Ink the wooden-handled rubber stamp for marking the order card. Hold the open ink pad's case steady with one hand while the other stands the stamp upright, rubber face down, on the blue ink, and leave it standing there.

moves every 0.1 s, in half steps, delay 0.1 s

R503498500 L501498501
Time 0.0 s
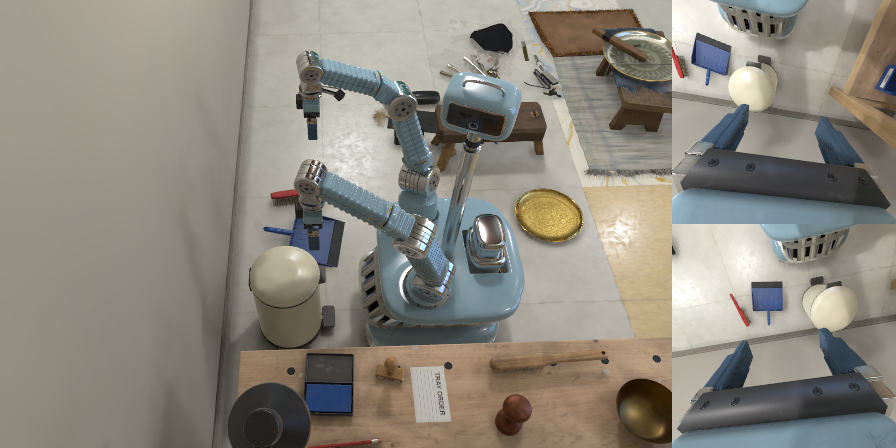C554 R479845601500600500503500400094e547828611 L482848499500600500503500400094e549830484

R501494501 L501492501
R501482501e499486499 L503482500e499486501
R501468501e500468500 L501468499e501468499
R503452500e500456500 L503454500e500456500
R501442499e493456493 L501444501e493456504
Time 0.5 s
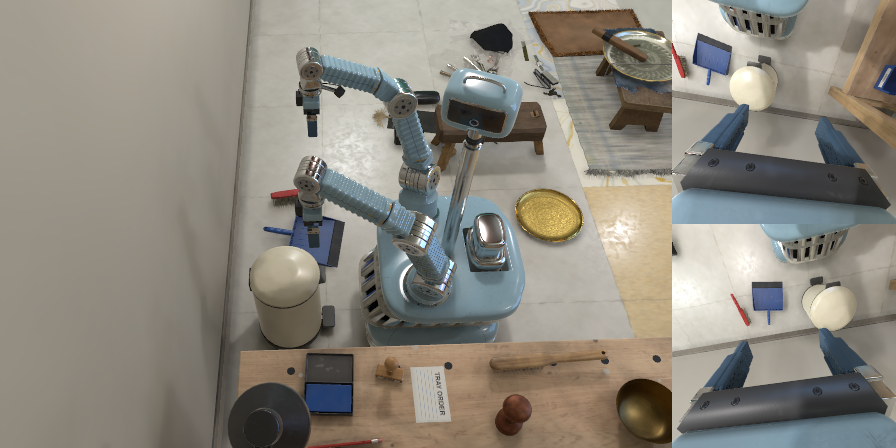C554 R479840601500600500503500400094e546823610 L482842499500600500503500400094e549825484

R500444500e494456492 L501444501e493456504
R500448500e497454494 L500446500e496456501
R503450500e500454497 L501450499e499454501
R503448500e501452499 L501448499e499454501
R503450500e499454501 L503450500e500454500
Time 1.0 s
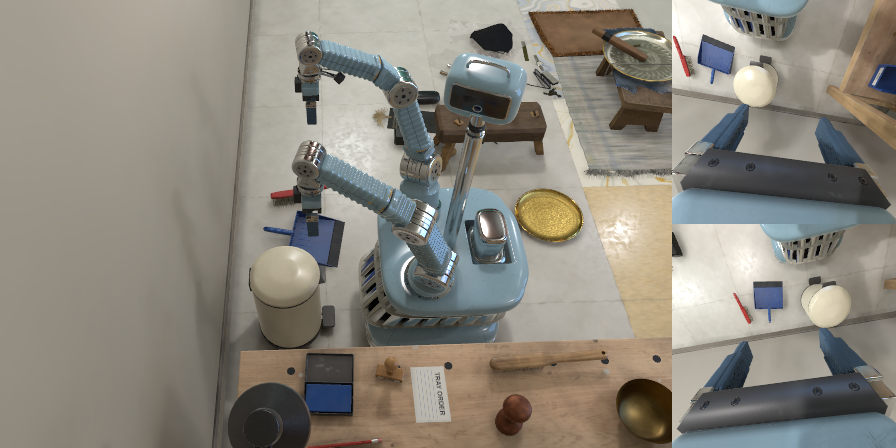C554 R479826601500600500503500400094e546811609 L482829499500600500503500400094e548813484

R503452500e499454501 L501450501e500454500
R501452501e499456501 L501452501e500454500
R501454501e499454504 L501454501e501454499
R500464500e503454508 L503466500e507454496
R501480499e504470507 L503480500e506470497
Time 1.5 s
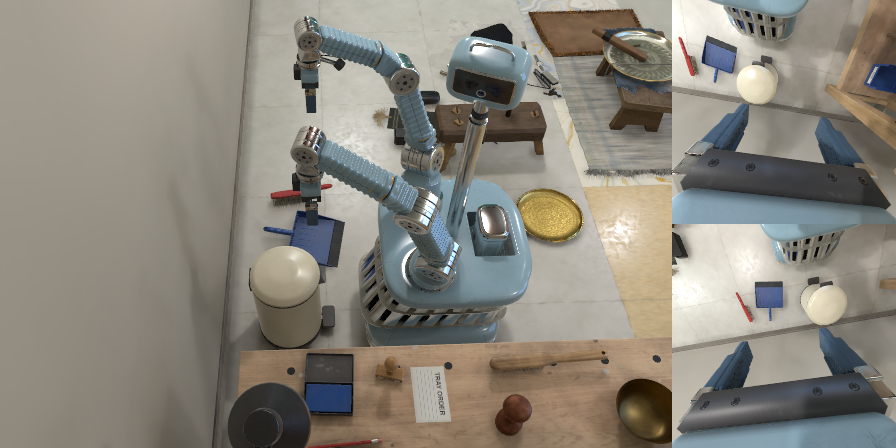C554 R479816601500600500503500400094e546799610 L482818499500600500503500400094e548801484

Re501490501
R503496500
hold
hold
R501498499 L500494497499498501495
